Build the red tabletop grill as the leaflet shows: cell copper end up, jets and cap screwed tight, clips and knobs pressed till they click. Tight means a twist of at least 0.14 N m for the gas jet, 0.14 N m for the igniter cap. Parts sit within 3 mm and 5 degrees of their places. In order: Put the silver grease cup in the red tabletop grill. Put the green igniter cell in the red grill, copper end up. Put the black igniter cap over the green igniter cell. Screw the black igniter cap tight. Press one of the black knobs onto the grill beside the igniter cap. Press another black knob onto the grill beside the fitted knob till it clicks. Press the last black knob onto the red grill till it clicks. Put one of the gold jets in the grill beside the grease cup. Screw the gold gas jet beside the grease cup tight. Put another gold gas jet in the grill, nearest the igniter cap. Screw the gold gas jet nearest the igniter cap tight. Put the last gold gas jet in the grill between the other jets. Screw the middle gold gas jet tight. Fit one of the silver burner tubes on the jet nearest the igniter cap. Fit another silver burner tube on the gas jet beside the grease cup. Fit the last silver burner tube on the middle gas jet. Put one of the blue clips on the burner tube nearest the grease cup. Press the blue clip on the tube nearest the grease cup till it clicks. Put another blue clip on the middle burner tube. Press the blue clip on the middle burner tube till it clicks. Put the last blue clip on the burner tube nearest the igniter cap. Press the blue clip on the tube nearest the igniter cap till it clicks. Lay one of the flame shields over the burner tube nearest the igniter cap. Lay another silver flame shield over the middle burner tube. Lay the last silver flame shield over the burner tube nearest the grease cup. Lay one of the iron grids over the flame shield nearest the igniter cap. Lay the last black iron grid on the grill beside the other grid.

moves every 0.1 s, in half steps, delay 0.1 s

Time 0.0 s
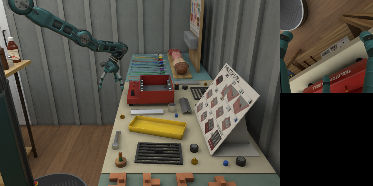C523 R454638621500600500594500535148t500416653i573542653m427542653e419557592

hold
R504496508502510498500t500506500i495497500m505497500
R512492518502524494500t500512500i490494500m510494500
R521486528504540492500t500511500i490494500m510494500
R527480535506550490500t500509500i491495500m509495500
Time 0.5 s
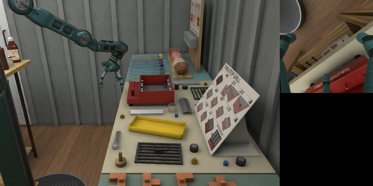C523 R456637624504600501598496520130t500426653i564537653m436537653e420556592

R533472535508556488500t500506500i491495500m509495500
R537468529508558488500t500505500i491495500m509495500
R546462509508560488500t500505500i491495500m509495500
R554454485508560488500t500507500i491495500m509495500
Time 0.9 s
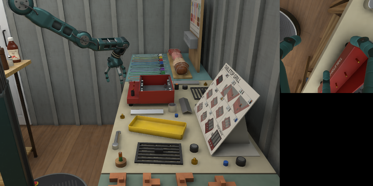C523 R464630630513599503597488478110t500434653i553531653m447531653e419559589

R561450455510560490500t500508500i491495500m509495500
R565450433510560490500t500508500i490494500m510494500
R562450423508556492500t500508500i490494500m510494500
R555450425506552496500t500508500i490494500m510494500
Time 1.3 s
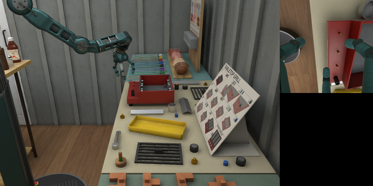C523 R477620618521598502578485439086t500444653i542524653m458524653e419565579

R547454435504544498500t500508500i496497500m504497500
R539458445502538498500t500509500i495497500m505497500
R527470465502526498500t500512500
R512486484t500504499i492495498m508495498
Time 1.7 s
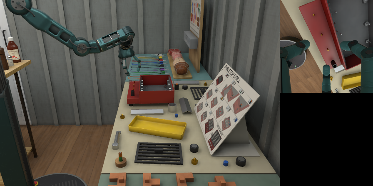C523 R486611606522598499558486419068t500455653i536521653m464521653e422565572

Rt500513497i481489494m519489494
R500500500498500500500t500503499i498499499m502499499
Rt500501501i506503502m494503502
hold
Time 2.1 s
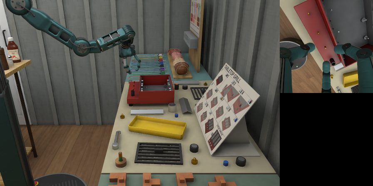C523 R486611606522598498557486419048t500463651i526515650m474515650e422565572

Ri506503501
Rm498501500 B504500496
B514500486
B527499472
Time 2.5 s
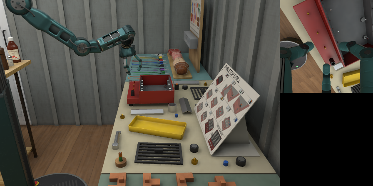C523 R487610605522598498556485419063t500460653i534520652m466520653e422565572

R508506500 B540498458
B551498447
B559497441
R506502497 B563496435
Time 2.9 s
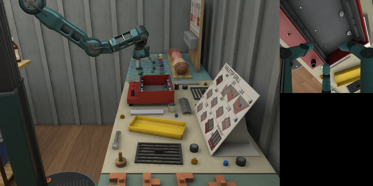C523 R510611591522597495545485412063t500460653i534520652m466520653e439565568

B565496433
B562496437
B556497443
B547498452
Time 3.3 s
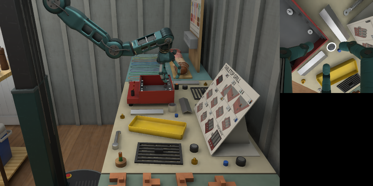C523 R542611565520598491528486405063t500460653i534520652m466520653e467565556

R496498501 B536499465
B523499477
B509499490
R491494504
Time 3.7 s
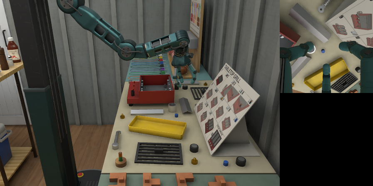C523 R556611550518598489519486403063t500460653i534520652m466520653e483565547

hold
hold
hold
hold
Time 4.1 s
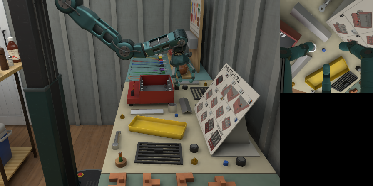C523 R555610551519598489519485403063t500460653i534520652m466520653e483565547

hold
hold
hold
hold
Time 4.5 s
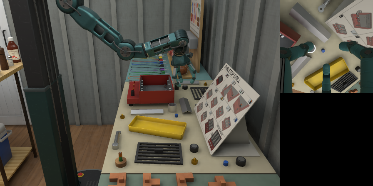C523 R555611551519598489519486403063t500460653i534520652m466520653e483565547

B500500500
R502506499
R502518499e500516500
R500528500e500530500
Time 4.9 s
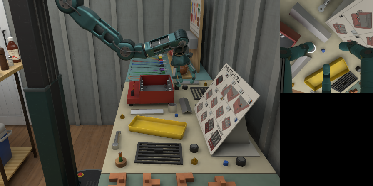C523 R555611551519598489519486403063t500460653i534520652m466520653e483565547

R498526501e500530500
R500512500e500516500
hold
R500500500
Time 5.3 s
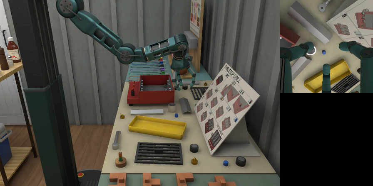C523 R555616551519598489519486403063t500460653i534520652m466520653e483570547

hold
hold
R496506500499514503500
R491514499498530505500
R487520499498544510500
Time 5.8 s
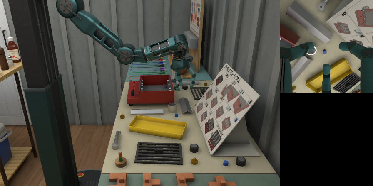C523 R554617551516598487509485402063t500460653i534520652m466520653e482571547

R484522498498550510500
R483522496496554510500
R481524495496558510500
R481524495498558510500
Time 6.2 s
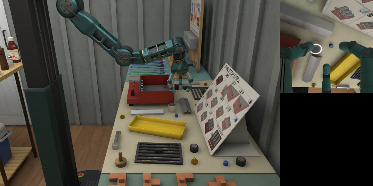C523 R551621550504598481477483404063t500460653i534520652m466520653e480573548

R480524498498556510500
R478526500498552510500
R478526505497548508500
R477528512497540508500
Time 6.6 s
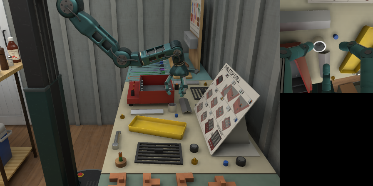C523 R546626549489598481443478421063t500460653i534520652m466520653e478576550

R477530516497530508500
R482532514498518505500
R492530508
R496520502500502500500
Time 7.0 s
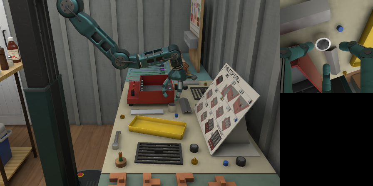C523 R542633552481596482430474433063t500460653i534520652m466520653e475578552

hold
hold
hold
R497522499
R497542497
